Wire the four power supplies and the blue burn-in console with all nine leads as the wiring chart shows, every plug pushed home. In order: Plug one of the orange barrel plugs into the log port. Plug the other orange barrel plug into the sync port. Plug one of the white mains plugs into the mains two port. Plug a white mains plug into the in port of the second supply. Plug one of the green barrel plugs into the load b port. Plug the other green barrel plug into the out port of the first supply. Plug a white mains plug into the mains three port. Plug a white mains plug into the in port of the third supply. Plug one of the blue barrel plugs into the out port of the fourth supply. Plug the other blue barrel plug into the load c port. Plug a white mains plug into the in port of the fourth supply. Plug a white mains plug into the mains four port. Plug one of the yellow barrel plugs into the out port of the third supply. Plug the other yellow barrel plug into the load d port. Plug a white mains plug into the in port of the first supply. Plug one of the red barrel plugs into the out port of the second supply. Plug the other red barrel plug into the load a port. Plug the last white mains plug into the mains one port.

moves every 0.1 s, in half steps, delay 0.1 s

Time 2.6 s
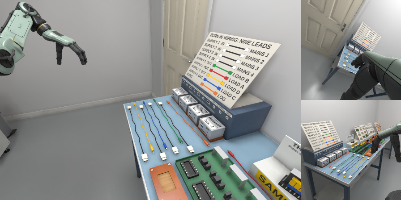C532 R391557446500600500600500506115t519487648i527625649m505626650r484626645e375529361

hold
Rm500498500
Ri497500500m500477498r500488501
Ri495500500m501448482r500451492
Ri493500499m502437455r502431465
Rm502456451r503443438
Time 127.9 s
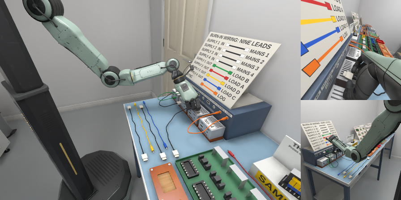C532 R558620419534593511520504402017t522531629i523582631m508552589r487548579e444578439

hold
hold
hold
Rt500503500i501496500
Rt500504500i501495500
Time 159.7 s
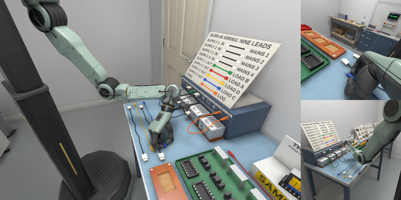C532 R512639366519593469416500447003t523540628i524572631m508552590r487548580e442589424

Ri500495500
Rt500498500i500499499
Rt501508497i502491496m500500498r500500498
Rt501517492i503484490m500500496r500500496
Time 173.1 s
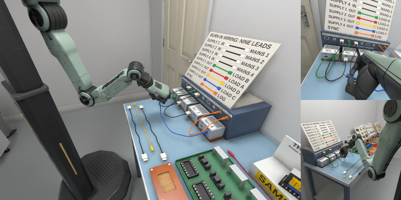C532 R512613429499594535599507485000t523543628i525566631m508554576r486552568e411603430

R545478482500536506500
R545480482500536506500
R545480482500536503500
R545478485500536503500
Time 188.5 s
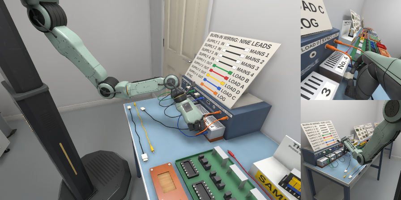C532 R554629385530595507527499404008t521537629i525573632m508555576r486552567e442589426

hold
R514502507501504502500
R520504511501510502500
R523506515502512499500
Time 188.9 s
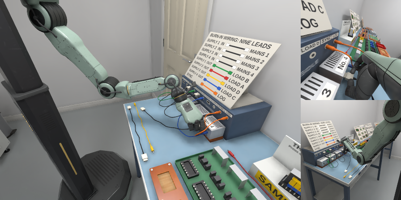C532 R555629385530595507525499403008t520537629i524573632m508555576r486552567e443588426

R524506516502510499500
R523504515500504500500
R523502515
R523504515501498502500
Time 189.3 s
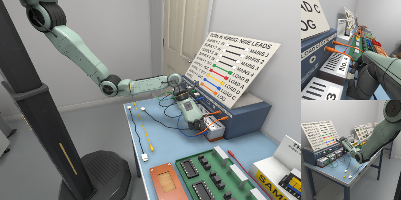C532 R556629386531595504516499401007t517538628i524574632m508555576r486552567e446586427

R524506516
R524504516500498500500
R523502515
R518500511500492500500
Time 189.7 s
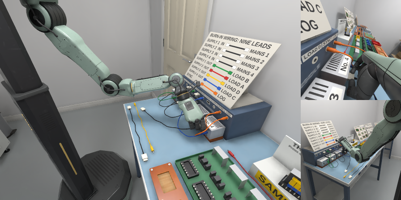C532 R557629386531595503514499401007t517538628i524574632m508555576r486552567e447586427

R512500505501490502500
R511500504501492502500
hold
hold
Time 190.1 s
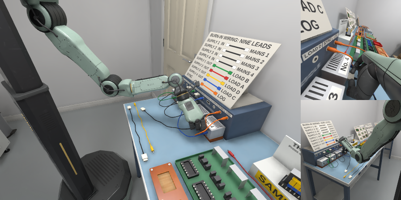C532 R557629386530595504518499402007t517538628i524574632m508555576r486552567e446586427

hold
R505500503
R500500500t506517492i503482489m500499503r500499503
R500498500t505504498i501495495m500498509r500497507
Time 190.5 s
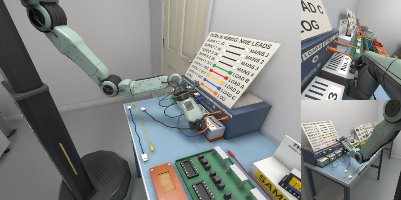C532 R557629386531595505518499402007t518538628i524574632m508555576r486552567e446587427

R499496498t505495502i500505498m500500509r500498507
R490484498t504493502i499507498m500499509r500498508
R479472494500498500500t503493502i499507500m500500506r500499507
R465464493500492500500t501497499i500503500
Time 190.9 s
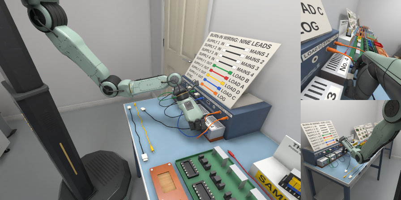C532 R556627386531595505519499402013t522534630i523578630m508553586r487549575e445587427

R455456497502486499500t500500499
R453452503503476500500i500499500
R458450510501468502500
R462452517501464502500
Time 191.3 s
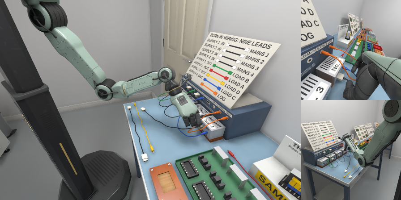C532 R547618385530595509530499405017t523531629i523581630m508553589r487548580e437592426

R462460520501462502500
R461476523503462500500
R458490525503462500500
R457502529503462500500
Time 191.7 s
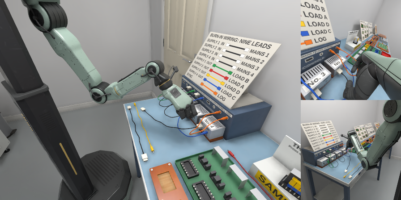C532 R538609390526595517555500417016t523532629i523581630m508553589r487548580e429596424

R456512532503462500500
R458514534503462500500
R458514531503462500500
R458514531501462502500
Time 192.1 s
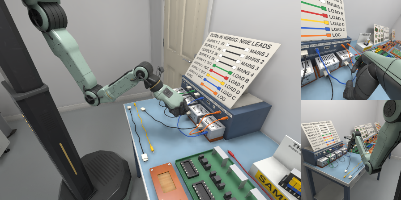C532 R528610397520595525577500436016t523532629i523581630m508553589r487548580e420599425

R456514532501464502500
R458514534503464500500
R456514532503462500500
R456514532503462503500
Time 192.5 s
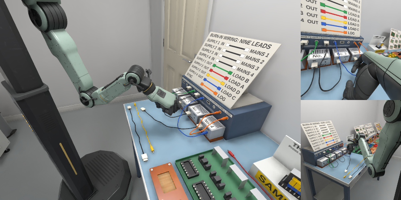C532 R518613405512595530592501460016t523532629i523581630m508553589r487548580e413602425

R458512531503464503500
R459512532503464500500
R458514534503462500500
R458514534503462503500
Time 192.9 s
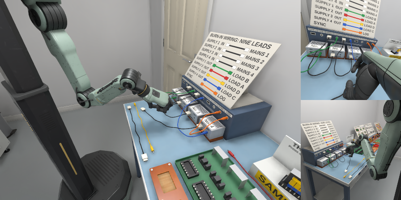C532 R508616412503594533599501488016t523532629i523581630m508553589r487548580e408603426

R458514534503462503500
R459516535503462503500
R462518535501464502500
R464520538501464502500
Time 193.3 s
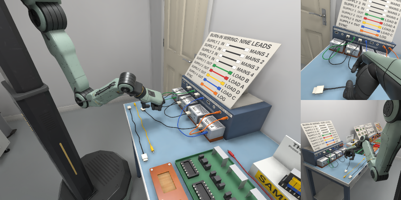C532 R498619420492594533598502517016t523532629i523581630m508553589r487548580e406604427

R466520540501464504500
R467520539501464504500
R469522535501466502500
R475528529501472502500
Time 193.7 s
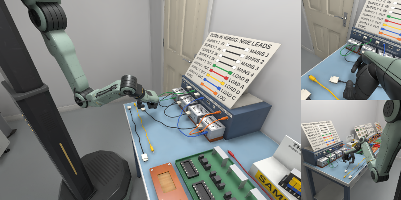C532 R490623428482594530590503544016t523532629i523581630m508553589r487548580e404604428

R480532523501480502500
R489522512501488502500
R498506504
hold
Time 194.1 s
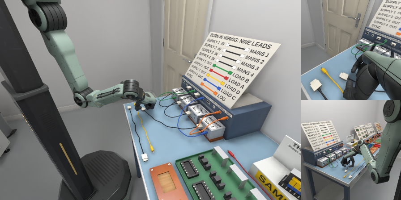C532 R485629433477593527581503558016t523532629i523581630m508553589r487548580e403604430

hold
R498510510
R497522518
R498530520499498498500
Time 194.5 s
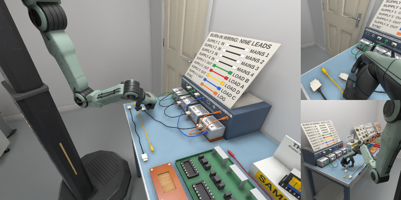C532 R485630434476593527581504558016t523532629i523581630m508553589r487548580e403604430

R500530516
R499526508500500500500
R498520501
hold
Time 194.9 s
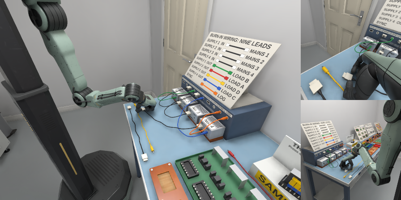C532 R485637437476593526581504559016t523532629i523581630m508553589r487548580e400605431

R500502500
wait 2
Rt500501499i500499500
Rt500505499i501495500
hold
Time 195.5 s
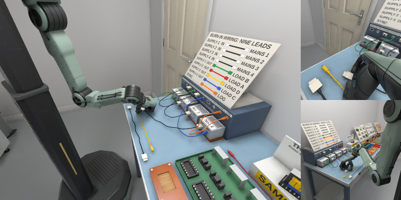C532 R485638437476594526581504559016t523532629i523580630m508553589r487548580e400605432

Ri501495500
Ri500495500
Ri500497499r500500499
Rt501510496i502490495m500500497r500500497
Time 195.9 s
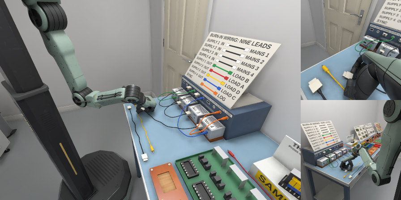C532 R485638437476594526581504559009t523536628i524575631m508553589r487548580e400605432

Rt502519491i504483490m500499496r500500496
R500498500t502521489i504481488m500500496r500500496
R503482497500502500500t502522489i503478487m500500496r500500496
R507466496500506500500m500500496r500500497
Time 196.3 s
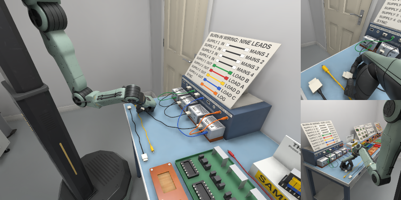C532 R485638437476594526581504559007t523538627i526574630m508552586r487548576e400605432

R515458493500514500500t503522489m500500496r500501497
R524458488500522500500m500500496r500501497
R531460484500530500500
R535460483502534499500m500500497r500501497
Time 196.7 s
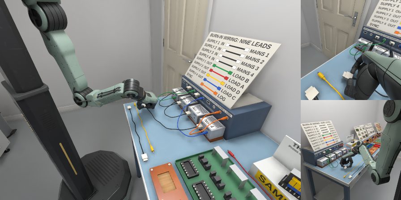C532 R489629435479594529586504550007t522538628i524574631m508553580r486549572e402605431

R535462483502534499500
R535462483499536498500m500501497r500501498
R537460484499536498500
R538462483500536500500r500502499
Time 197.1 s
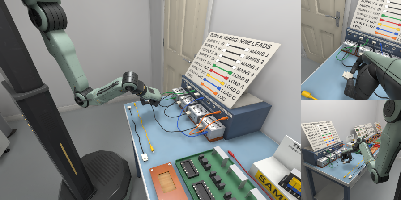C532 R497620432488594533597503525007t523537628i524574631m508553577r486550569e404604430

R540466482500536500500
R541468480500534497500
R543474479499534498500
R544480478499536498500
